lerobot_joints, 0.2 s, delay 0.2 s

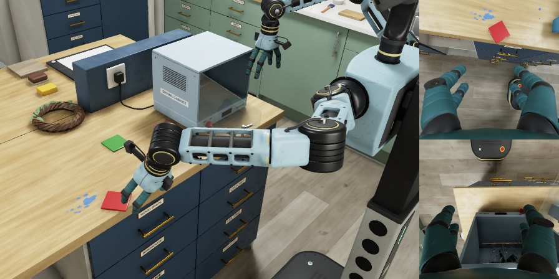R joints 133 10 -127 87 -43 72 144, 471 -29 238, 0 1 -100, 0 100 1, 112, tips 19 -66 131, 19 66 131, -19 66 131, -19 -66 131. L joints 62 120 -73 84 -57 66 -123, 300 672 192, 42 -6 -90, 10 -99 11, 80, tips 19 49 132, 19 -47 132, -19 -47 132, -19 47 132. Torso joints 748. Camera -300 1149 889, 53 -62 -57, -73 -68 5
{"right_j1.pos": 133.5, "right_j2.pos": 10.2, "right_j3.pos": -127.1, "right_j4.pos": 86.9, "right_j5.pos": -43.2, "right_j6.pos": 71.9, "right_j7.pos": 144.3, "right_grip.pos": 100, "right_thumb_x.pos": 18.6, "right_thumb_y.pos": -65.9, "right_thumb_z.pos": 131.1, "right_index_x.pos": 18.6, "right_index_y.pos": 65.7, "right_index_z.pos": 131.2, "right_middle_x.pos": -18.6, "right_middle_y.pos": 65.7, "right_middle_z.pos": 131.2, "right_ring_x.pos": -18.6, "right_ring_y.pos": -65.7, "right_ring_z.pos": 131.2, "left_j1.pos": 61.9, "left_j2.pos": 120.3, "left_j3.pos": -73.0, "left_j4.pos": 84.0, "left_j5.pos": -57.1, "left_j6.pos": 65.8, "left_j7.pos": -123.0, "left_grip.pos": 71, "left_thumb_x.pos": 18.6, "left_thumb_y.pos": 49.1, "left_thumb_z.pos": 131.6, "left_index_x.pos": 18.6, "left_index_y.pos": -46.8, "left_index_z.pos": 132.2, "left_middle_x.pos": -18.6, "left_middle_y.pos": -46.8, "left_middle_z.pos": 132.2, "left_ring_x.pos": -18.6, "left_ring_y.pos": 46.7, "left_ring_z.pos": 132.2, "t1.pos": 747.6}

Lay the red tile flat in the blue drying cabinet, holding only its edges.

{"right_j1.pos": 134.0, "right_j2.pos": 16.9, "right_j3.pos": -129.2, "right_j4.pos": 86.9, "right_j5.pos": -44.3, "right_j6.pos": 75.6, "right_j7.pos": 137.9, "right_grip.pos": 100, "right_thumb_x.pos": 18.6, "right_thumb_y.pos": -65.8, "right_thumb_z.pos": 131.2, "right_index_x.pos": 18.6, "right_index_y.pos": 65.7, "right_index_z.pos": 131.2, "right_middle_x.pos": -18.6, "right_middle_y.pos": 65.7, "right_middle_z.pos": 131.2, "right_ring_x.pos": -18.6, "right_ring_y.pos": -65.7, "right_ring_z.pos": 131.2, "left_j1.pos": 75.6, "left_j2.pos": 123.0, "left_j3.pos": -97.2, "left_j4.pos": 100.4, "left_j5.pos": -52.0, "left_j6.pos": 17.3, "left_j7.pos": -123.9, "left_grip.pos": 80, "left_thumb_x.pos": 18.6, "left_thumb_y.pos": 53.0, "left_thumb_z.pos": 131.9, "left_index_x.pos": 18.6, "left_index_y.pos": -52.3, "left_index_z.pos": 131.5, "left_middle_x.pos": -18.6, "left_middle_y.pos": -52.3, "left_middle_z.pos": 131.5, "left_ring_x.pos": -18.6, "left_ring_y.pos": 52.3, "left_ring_z.pos": 131.5, "t1.pos": 747.6}
